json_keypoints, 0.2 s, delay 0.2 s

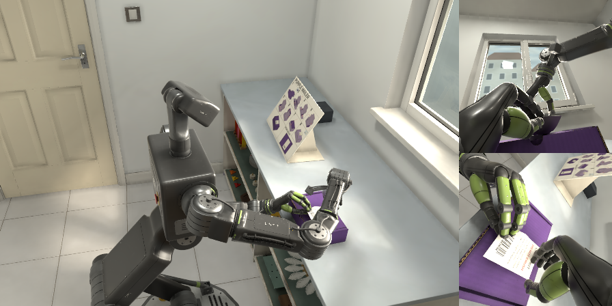R 575 -80 855, 18 -26 -95, 21 95 -22, 31, tips 15 24 124, 21 70 125, 4 70 125, -12 71 122, -28 73 109. L 487 -41 856, 69 -71 -15, -31 -11 -94, 0, tips 16 -41 124, 22 -51 125, 4 -52 125, -12 -50 121, -27 -49 109. Base. Camera -153 -1044 1905, 25 79 -56, 95 -30 1
{"right": {"points": [552.9, -49.6, 969.2, 569.5, -104.4, 860.8, 580.3, -56.2, 849.8], "thumb": [15.1, 24.1, 123.9], "index": [21.1, 69.7, 125.2], "middle": [4.1, 69.7, 124.8], "ring": [-12.0, 70.6, 121.7], "little": [-27.5, 72.8, 109.3]}, "left": {"points": [403.4, 43.6, 873.8, 483.4, -42.1, 846.4, 489.7, -39.9, 865.3], "thumb": [15.5, -40.9, 124.0], "index": [21.6, -51.4, 125.1], "middle": [4.4, -52.5, 125.3], "ring": [-12.0, -49.6, 120.7], "little": [-27.1, -49.4, 108.8]}, "base": [0.0, 0.0, 0.000]}

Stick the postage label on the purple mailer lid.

{"right": {"points": [553.1, -48.3, 956.9, 569.7, -103.5, 848.6, 580.5, -54.8, 837.5], "thumb": [15.2, 23.8, 123.9], "index": [21.1, 70.3, 125.2], "little": [-27.5, 72.7, 109.3]}, "left": {"points": [403.5, 43.7, 873.8, 483.5, -42.0, 846.4, 489.8, -39.9, 865.2], "thumb": [16.5, -48.2, 121.7], "index": [20.7, -44.5, 122.3], "middle": [4.6, -49.4, 124.0], "ring": [-12.7, -50.1, 121.1]}, "base": [0.0, -0.2, 0.000]}
